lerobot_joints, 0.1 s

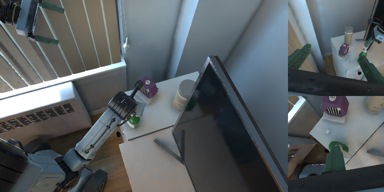R joints 2 1 19 118 11 -98 156, 398 -332 187, 40 6 -91, 14 -99 0, 0. L joints 22 7 -17 114 55 -72 136, 472 -1 397, 41 -84 -35, -91 -34 -25, 110. Torso joints 438. Camera 83 -503 1029, 40 16 -90, 44 -90 4
{"right_j1.pos": 1.6, "right_j2.pos": 0.7, "right_j3.pos": 19.4, "right_j4.pos": 118.0, "right_j5.pos": 10.9, "right_j6.pos": -98.1, "right_j7.pos": 156.2, "right_grip.pos": 0, "left_j1.pos": 22.0, "left_j2.pos": 6.9, "left_j3.pos": -17.1, "left_j4.pos": 114.1, "left_j5.pos": 55.2, "left_j6.pos": -72.0, "left_j7.pos": 135.6, "left_grip.pos": 100, "t1.pos": 438.4}

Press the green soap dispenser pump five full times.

{"right_j1.pos": 1.4, "right_j2.pos": 0.6, "right_j3.pos": 19.5, "right_j4.pos": 117.5, "right_j5.pos": 10.9, "right_j6.pos": -97.4, "right_j7.pos": 156.0, "right_grip.pos": 0, "left_j1.pos": 22.0, "left_j2.pos": 6.9, "left_j3.pos": -17.1, "left_j4.pos": 114.0, "left_j5.pos": 55.2, "left_j6.pos": -71.9, "left_j7.pos": 135.6, "left_grip.pos": 100, "t1.pos": 438.5}
